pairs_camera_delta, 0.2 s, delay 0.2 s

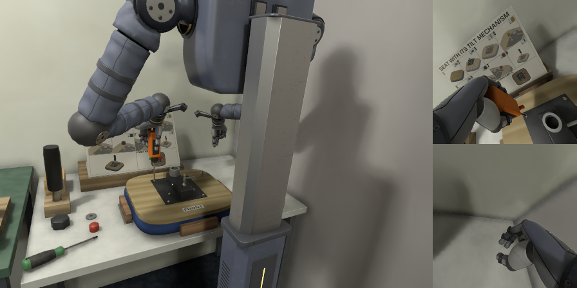R -8 -2 1400, -8 95 31, 13 -30 95, 16, tips 15 31 124, 24 63 125, 6 62 125, -10 40 66, -21 40 59. L -248 7 1088, -3 94 34, 54 30 -79, 36, tips 8 -21 124, 22 -70 126, 5 -72 126, -12 -70 122, -28 -68 109. Base. Camera 589, 8 -95 -31

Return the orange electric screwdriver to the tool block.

R: position x=+1 y=+0 z=-1 rotation rx=+0.1 ry=+0.0 rz=+0.0 grip=-1 thumb thumb_x=+0 thumb_y=-1 thumb_z=+0 index index_x=+0 index_y=+0 index_z=+0 middle middle_x=+0 middle_y=+0 middle_z=+0 ring ring_x=+0 ring_y=+0 ring_z=+0 little little_x=+0 little_y=+0 little_z=+0 | L: position x=+1 y=-6 z=-2 rotation rx=+0.7 ry=-7.5 rz=-2.1 grip=-16 thumb thumb_x=+3 thumb_y=-41 thumb_z=-16 index index_x=-1 index_y=+20 index_z=-6 middle middle_x=+0 middle_y=+11 middle_z=-3 ring ring_x=+1 ring_y=+12 ring_z=-3 little little_x=+0 little_y=+0 little_z=+0 | base forward=+0 left=+0 turn_left=+0.0
